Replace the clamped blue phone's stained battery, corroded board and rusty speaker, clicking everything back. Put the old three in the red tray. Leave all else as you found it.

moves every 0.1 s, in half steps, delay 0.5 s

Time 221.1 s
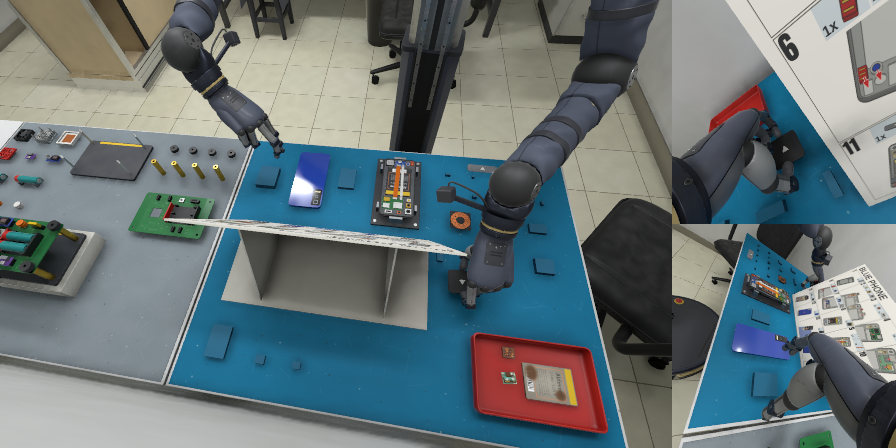C560 R451633385501600500584499446095t515492624i524601626m506602625r490540566l479539560e435575472 L557656308493600502515499599027t516482607i516424608m507456566r490460558l479460553e621602388

L498462504r500499499
L497448525e518498505
L490450559
L483466589
L477482603499502501500
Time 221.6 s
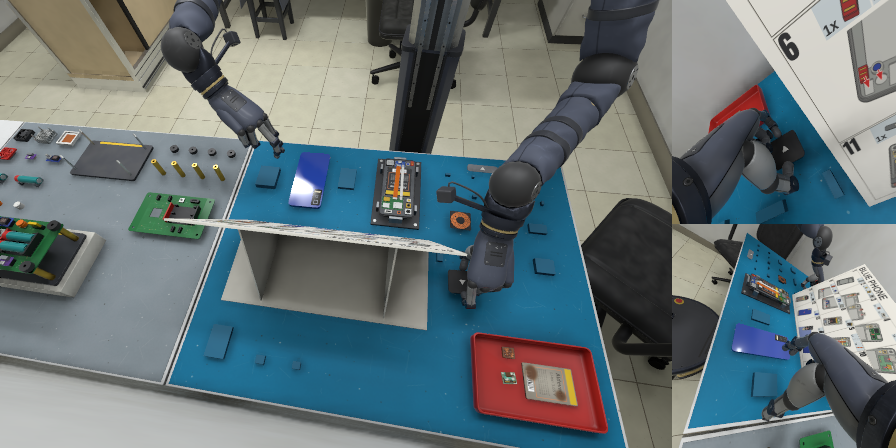C560 R451633385501600500584499446095t515492624i524601626m506602625r490540566l479539560e435575472 L557656308493600503515498599027t516482607i516424608m506455563r490458556l478458551e621602388

L465494603
L450500595
L435502585501500501500
L421502573e450512529
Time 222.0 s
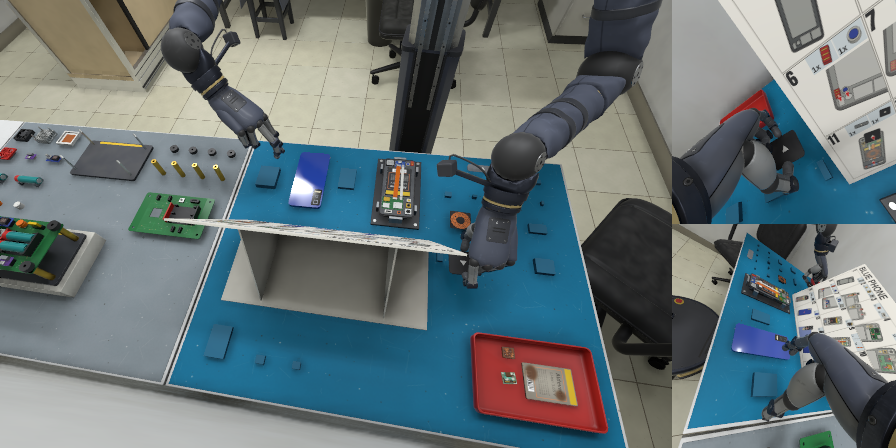C560 R452633385501600500584499446095t515492624i524601626m506602625r490540566l479539560e435575472 L556645316492600502515499599027t516482607i516424608m506455563r490457556l478458551e624602391

L415506562e453508500
L415516553500500500500e449506496
L434528538e456506506
L463536522
